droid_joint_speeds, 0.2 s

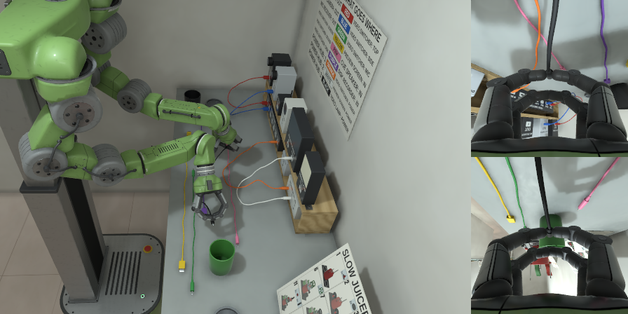R joints -25 -37 82 47 0 -124 54, 435 -220 98, 14 -67 -73, 98 18 3, 6, tips 18 -11 130, 18 12 131, -18 5 132, -18 -6 131. L joints -20 -26 79 42 5 -108 20, 517 171 92, 27 43 -86, -84 55 1, 6, tips 19 10 130, 18 -12 130, -18 -5 131, -18 5 131. Torso joints 801. Base. Camera 366 -958 1070, 12 73 -68, 99 -8 9

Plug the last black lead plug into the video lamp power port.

[-0.07, 0.03, -0.23, 0.18, -0.54, 0.73, -0.80, 1.00, 0.004, 0.012, -0.007, 0.000, -0.020, -0.012, 0.000, -0.015, -0.015, 0.000, 0.019, -0.015, 0.07, 0.45, -0.32, -0.16, -0.03, 0.47, -0.85, 1.00, 0.000, 0.000, 0.000, 0.000, 0.000, 0.000, 0.000, -0.005, 0.003, 0.000, 0.000, 0.000, 0.000, 0.000, 0.000, 0.00]
